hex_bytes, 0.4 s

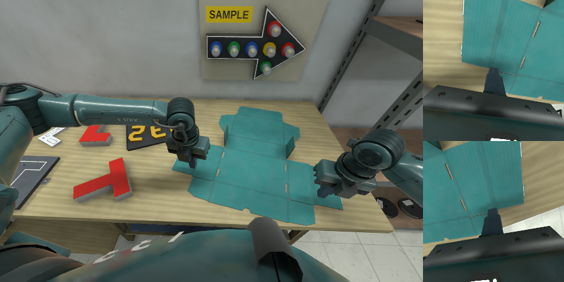R 310 455 238, 0 100 9, 96 3 -27, 0. L -59 455 338, 5 100 8, 96 -3 -27, 0. Base. Head 15 46. Camera 509, 0 72 69, 100 0 0

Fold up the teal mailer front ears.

5E692195F7B17F77F9FFF5E66E59668677FC80AFFF800800800800800
